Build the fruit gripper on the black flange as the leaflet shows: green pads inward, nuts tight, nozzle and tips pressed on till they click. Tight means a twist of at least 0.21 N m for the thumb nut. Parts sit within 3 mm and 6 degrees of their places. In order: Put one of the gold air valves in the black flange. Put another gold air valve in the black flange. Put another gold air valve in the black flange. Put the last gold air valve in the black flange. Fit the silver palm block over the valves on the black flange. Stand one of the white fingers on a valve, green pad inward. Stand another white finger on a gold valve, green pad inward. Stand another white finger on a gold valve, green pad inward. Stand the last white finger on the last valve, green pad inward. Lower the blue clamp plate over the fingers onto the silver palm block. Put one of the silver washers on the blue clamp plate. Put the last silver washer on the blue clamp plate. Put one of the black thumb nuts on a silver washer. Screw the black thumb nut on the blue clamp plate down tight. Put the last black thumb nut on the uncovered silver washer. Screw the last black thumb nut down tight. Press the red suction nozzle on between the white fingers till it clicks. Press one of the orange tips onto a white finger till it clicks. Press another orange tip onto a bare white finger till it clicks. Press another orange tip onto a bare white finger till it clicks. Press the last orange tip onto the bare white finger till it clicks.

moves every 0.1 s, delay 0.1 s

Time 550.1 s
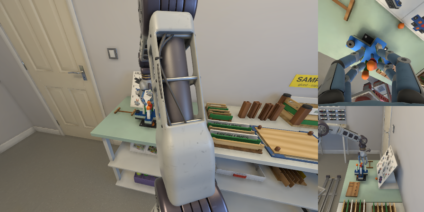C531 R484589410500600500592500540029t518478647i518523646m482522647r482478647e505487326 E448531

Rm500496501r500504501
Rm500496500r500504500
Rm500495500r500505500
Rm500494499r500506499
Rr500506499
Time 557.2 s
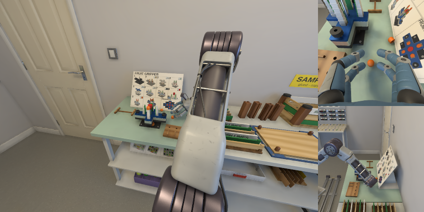C531 R528616418431572508511500599028t518478647i518522646m482522646r482478647e545505347 E448531

R500502500495500467500
R500502499496500467500
R500503500496500469500
R500503500497500473500
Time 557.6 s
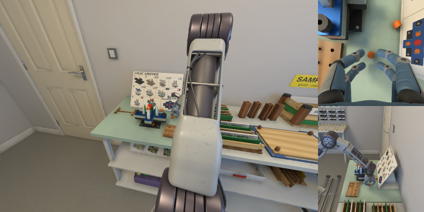C531 R530617418470595503511500599028t518478647i518522646m482522646r482478647e531498343 E448531

R500503500497500478500
R500502500498500484500
R500501500499500490500
hold
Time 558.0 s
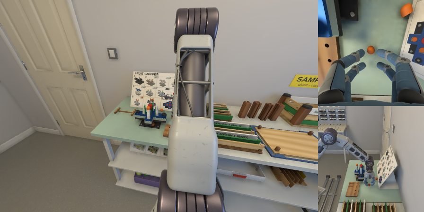C531 R531618418496600501511500599028t518478647i518522646m482522646r482478647e525498343 E448531

hold
hold
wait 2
R500508500499501499500
R501515500
